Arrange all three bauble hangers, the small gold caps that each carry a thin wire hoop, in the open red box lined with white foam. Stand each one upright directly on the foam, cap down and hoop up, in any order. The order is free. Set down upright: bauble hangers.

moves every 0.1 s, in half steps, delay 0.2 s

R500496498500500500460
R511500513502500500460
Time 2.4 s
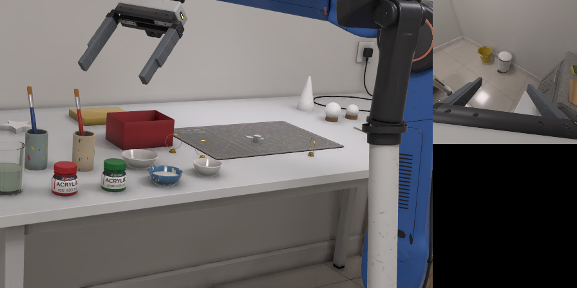C515 R460560577463567436413499549128

R529508535507502504460
R552514561513504507500
R568520581517504508500
R579526597523504507460
R585530607527504506460
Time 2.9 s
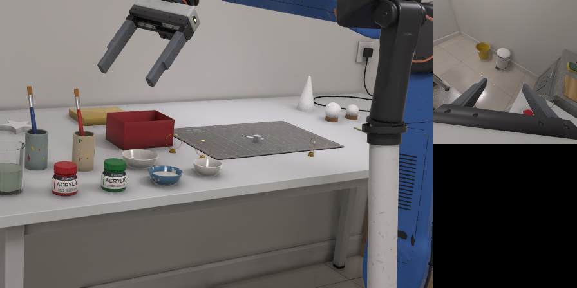C515 R469563588459570441414491550088

R588528610531504507470
R588530612534502505500
R590530612536502504500
R589532614537500500500
R592530613539500499500
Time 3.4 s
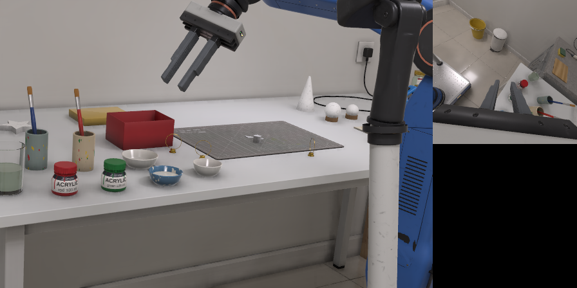C515 R491571617452579461417473548032

R589530614540498497500
R592530613541496493500
R593530615539496490500
R593528615538494488500
R594528613538492484500
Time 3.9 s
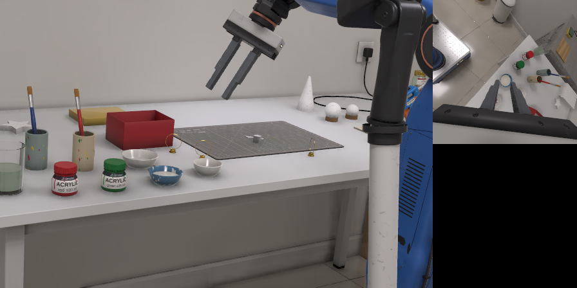C515 R514580646455588487415461535032

R594530613537492482500
R596528614535490479500
R596528614531490478500
R596528612530490476500
R596528612526488475500
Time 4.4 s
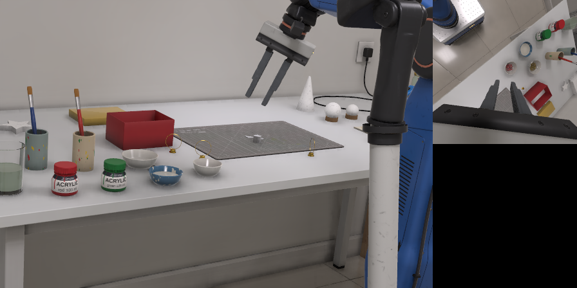C515 R538588674467594511407466517032

R596528612524488475500
R595532609522488474500
R593536607520488474500
R590542604516488475500
R585546599513490476500
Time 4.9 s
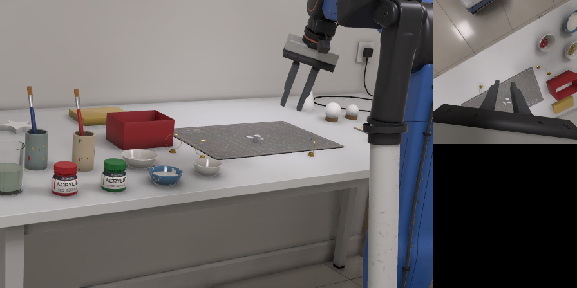C515 R562596702484595526401484501032

R572550582511492480500
R556552564508492483500
R536548541507494489500
R520540523
R507524508503500497500
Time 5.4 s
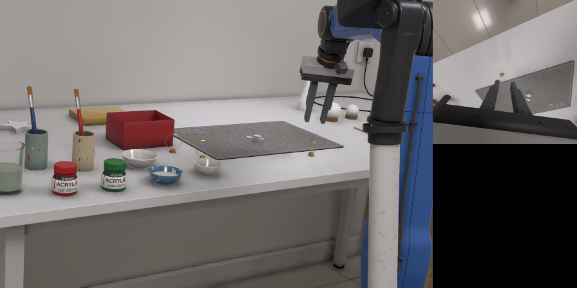C515 R579610721496595531400498493032

hold
hold
hold
hold
hold
R498494498
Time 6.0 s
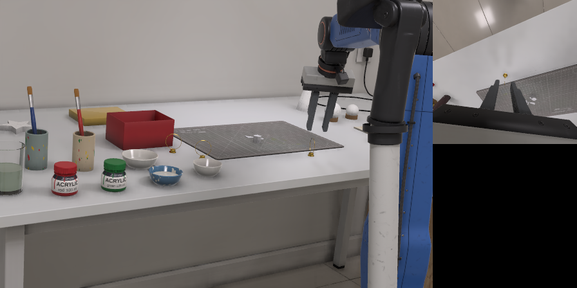C515 R580613723497595532400500493032

R499492496
hold
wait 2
R500518510
R499538522
R498552526
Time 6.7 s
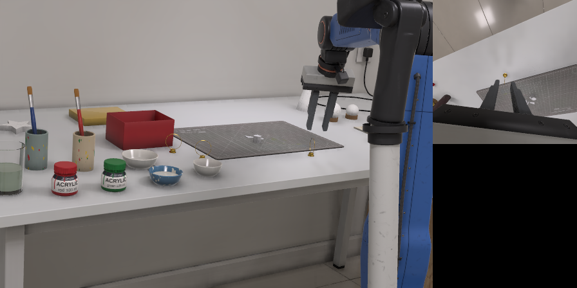C515 R580614723497595532400500493032

R497548522
R498542516
R500530510
R499514504
hold
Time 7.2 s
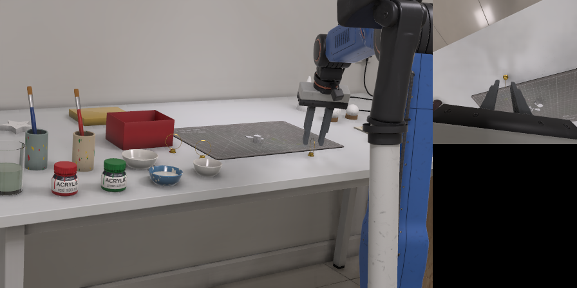C515 R580627729498595532400500493032

hold
R501494496502500500468
hold
hold
hold
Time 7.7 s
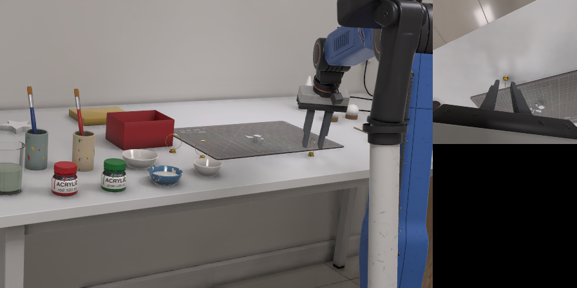C515 R580627729497594533400500493032

hold
hold
hold
hold
R498468498
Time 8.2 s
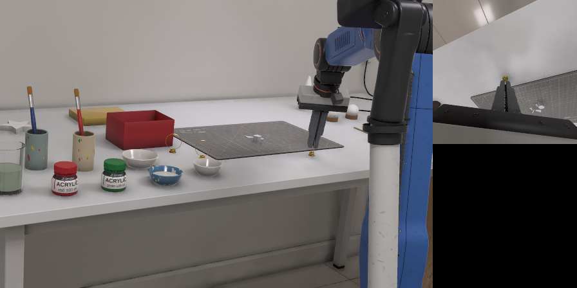C515 R580627729497594533400500493003

R498436500
R498404500500496500500
R496394499500494500500
R488396497500492500500
R474410496500492498500
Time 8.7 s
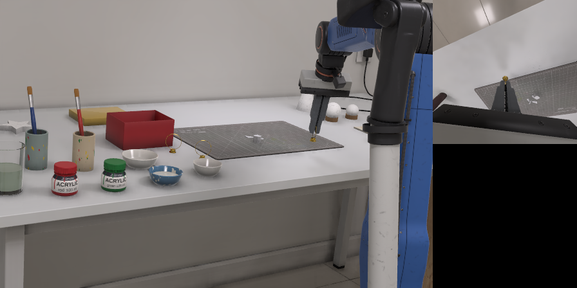C515 R580611729497594533400500491003

R442430493500492500500
R412446489500490500500
R384466486500488500500
R366480486500484500500
R356492484500484502500
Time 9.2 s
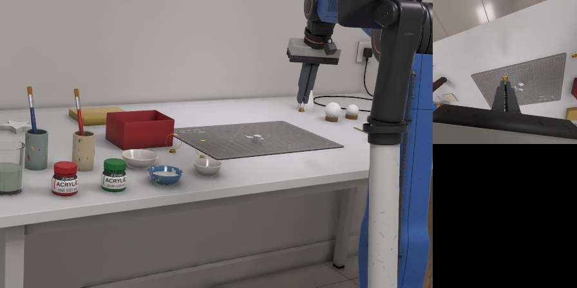C515 R563595727495594532402501482003

R356496484500482502500
R356498484500482502500
R356498484500482502500
R356500484500482502500
R356498484500482502500
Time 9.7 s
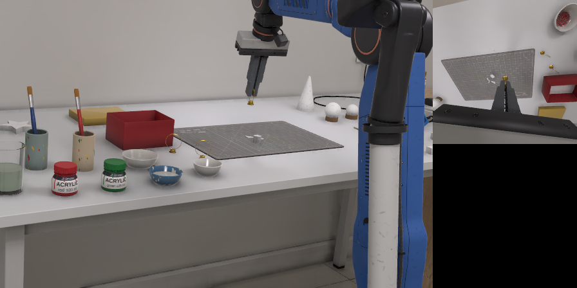C515 R526594724491595531405501468003

R354500486499482504500
R354500484499482504500
R356502484502484502500
R358506485502486502500
R362510486500486502500
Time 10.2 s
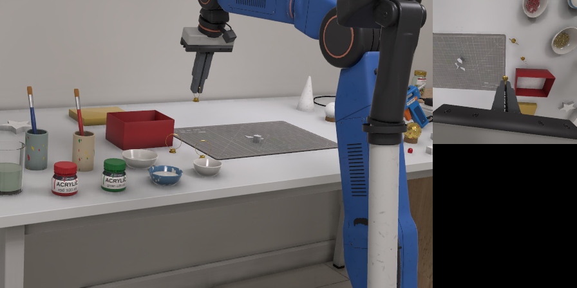C515 R490595721486595529411501454003

R372516488500488502500
R392522488500490502500
R414526491502492502500
R444526494
R470526495
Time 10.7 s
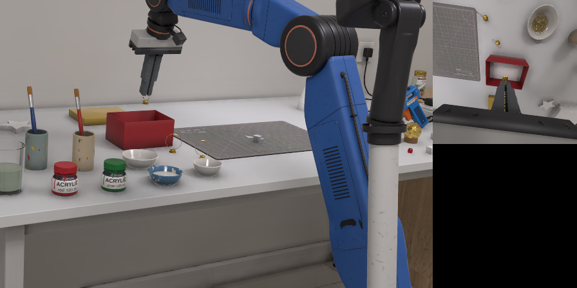C515 R460600718483595527416501446003

R490514498
hold
hold
R500496498
hold
hold
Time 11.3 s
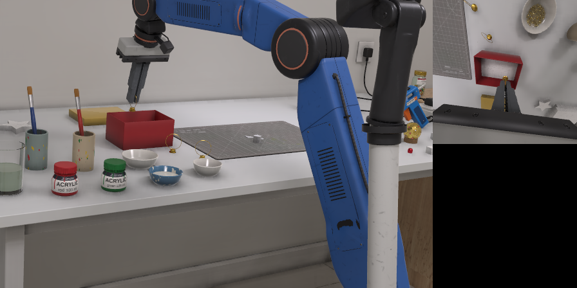C515 R455604718482594528416500446003

R502496500
R504496501
hold
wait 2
R492520500
R484546500
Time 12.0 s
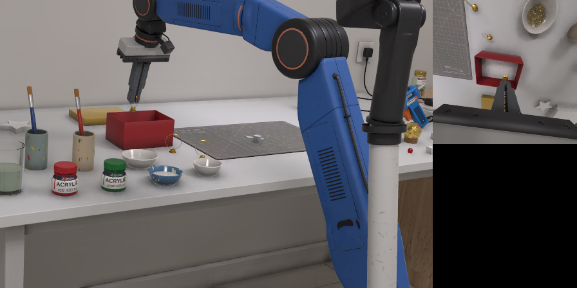C515 R456604718482594528416500446003

R485566501
R494562499
R500550498500498502500
R500536498
R502518498
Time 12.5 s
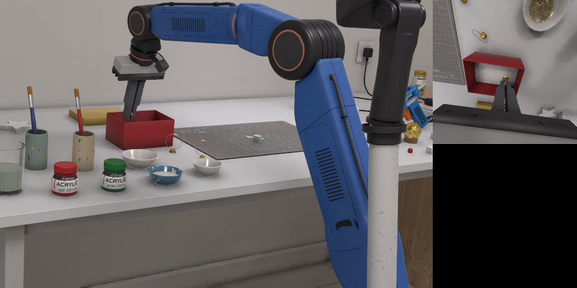C515 R453619719482595527416500445003

hold
R500500498
R500498498
R500498498500500500513
hold
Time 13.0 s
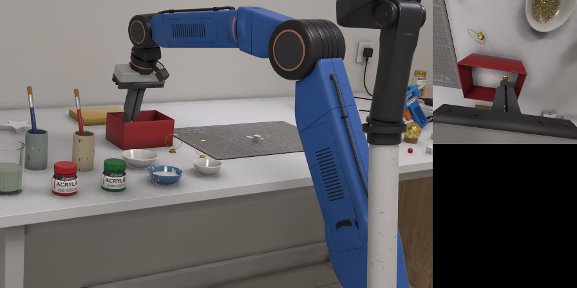C515 R453622718482594527417500445003

R500496498
hold
hold
hold
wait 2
R503470497
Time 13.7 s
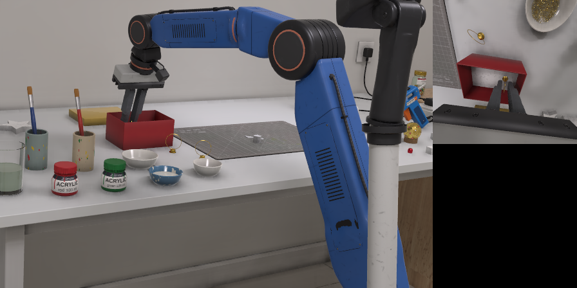C515 R453622718482594527417500445016

R503444495500500500516
R510428492500492500500
R519434490500482500500
R542446485500468500500
R564460479500456500500
R581474475500444500500
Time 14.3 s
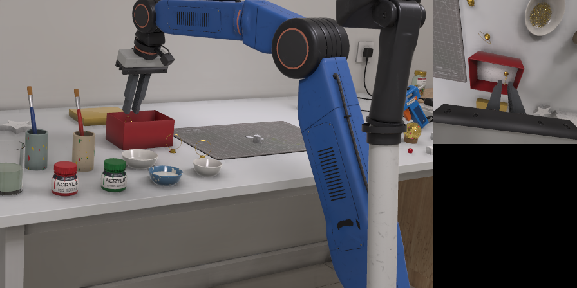C515 R456609717479594526421500438032

R590486473500436500500
R594498472500434502500
R594506472500438502500
R583516476500448500500
R568524478500458500500
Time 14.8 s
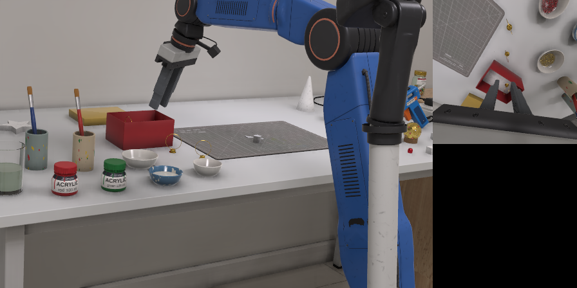C515 R480606710467594511468500405032

R544530485500474498500
R525526491500488498500
R507516495
hold
hold
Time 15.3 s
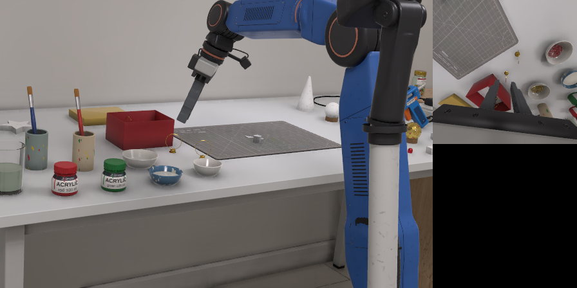C515 R490612707466594504488500401032

R500496498
R498500498
R492516498
R486534497
R482546498500500502500
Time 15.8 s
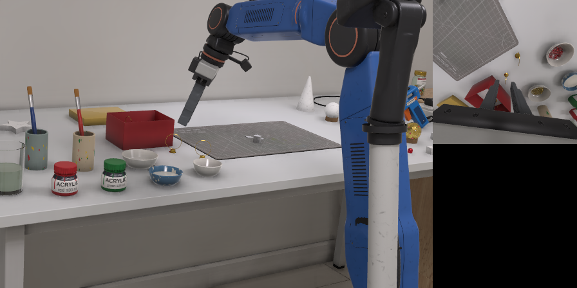C515 R489615707466594504488500401032

R482544498
R486536499
R490524498
R494510499
hold
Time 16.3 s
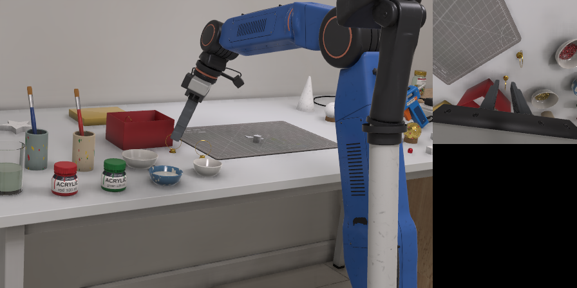C515 R486625707466594504488500401032

hold
R500496498500500500468
hold
hold
hold
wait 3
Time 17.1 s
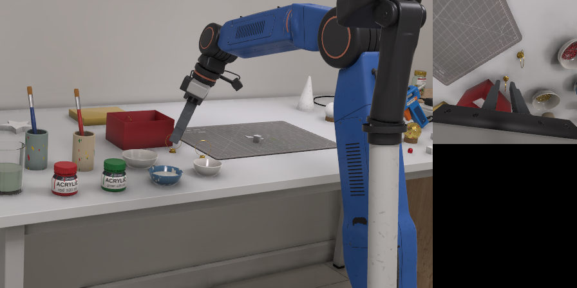C515 R486626707466594504488499401004

hold
hold
hold
R498496498
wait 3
R500468498
R498436498502504500500
R498406502502524500500
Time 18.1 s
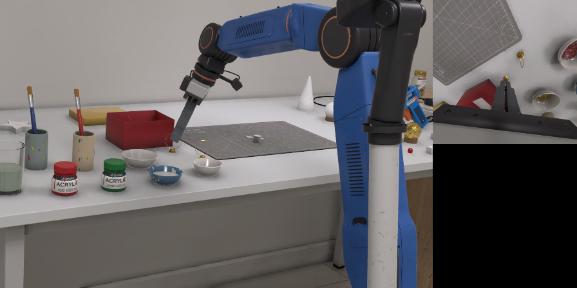C515 R486624707466594503488499401003

R492398507500546498500
R476408517500558500500
R457430527502562500500
R438460539502566500500
R426478545502568500500
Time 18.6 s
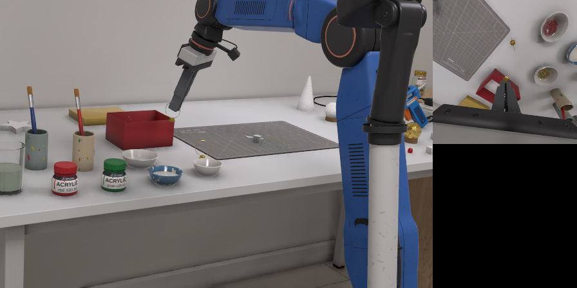C515 R481603710470594516452500412003

R422496548502560500500
R427504543502550500500
R446512531502532500500
R467514519502516500500
R484506507
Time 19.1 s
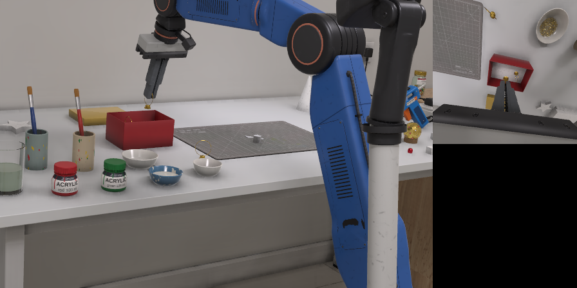C515 R464602722482594529417501444003

hold
hold
hold
hold
hold
hold
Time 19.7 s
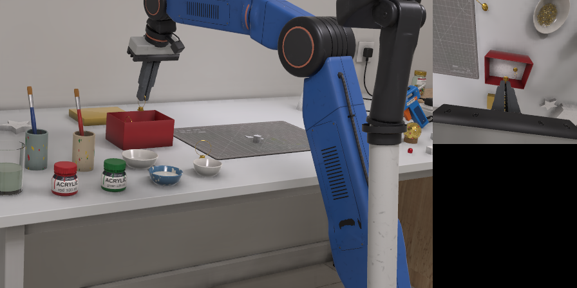C515 R462603723482594530416501446003

R504496501
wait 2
R500496498
hold
R500510498
R499534496498500502500
R499554496
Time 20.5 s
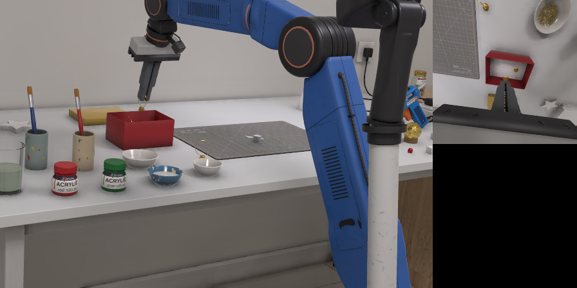C515 R462604723482594530416501446003

R501560496
R501554496
R500542498
R498526498
hold
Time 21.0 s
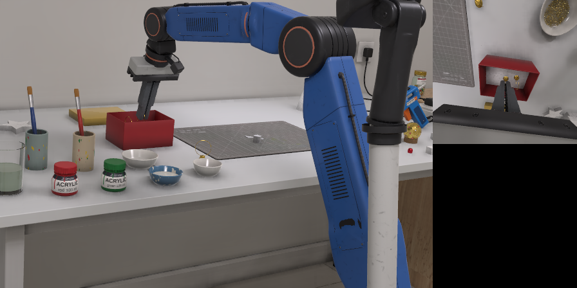C515 R462618723481594529416500446003

hold
R500498498
hold
R500498498500500500513
hold
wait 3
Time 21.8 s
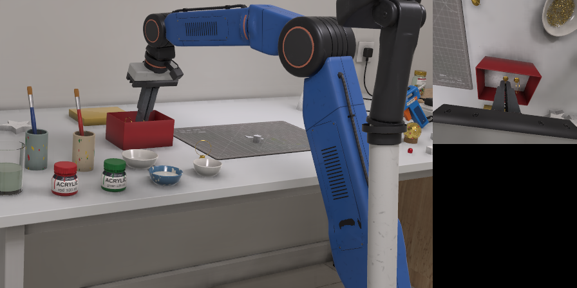C515 R462620722481594529416500446003

hold
hold
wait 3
R498494498
hold
hold
